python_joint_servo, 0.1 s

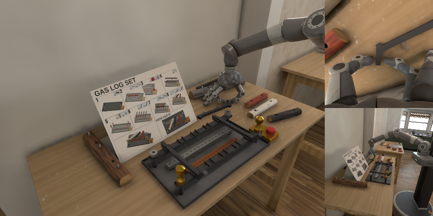R joints 45 70 36 59 -57 79 -75, 671 -313 5, -7 8 -99, 76 65 0, 26, tips 0 -26 158, 30 124 157, 0 24 160, -30 124 157. Torso joints 755. Base. Camera 242 673 644, 57 -62 -54, -76 -65 -6
arm.servo_j([0.788, 1.228, 0.633, 1.030, -0.999, 1.373, -1.301])
arm.gripper.move(0.026)
arm.move_thumb(0.000, -0.026, 0.158)
arm.move_index(0.030, 0.124, 0.157)
arm.move_middle(0.000, 0.024, 0.160)
arm.move_ring(-0.030, 0.124, 0.157)
torso.move(0.755)
base.move(0.000, 0.000, 0.000)

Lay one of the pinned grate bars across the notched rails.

arm.servo_j([0.788, 1.230, 0.632, 1.030, -0.999, 1.371, -1.299])
arm.gripper.move(0.025)
arm.move_thumb(0.000, -0.024, 0.158)
arm.move_index(0.030, 0.125, 0.157)
arm.move_middle(0.000, 0.021, 0.160)
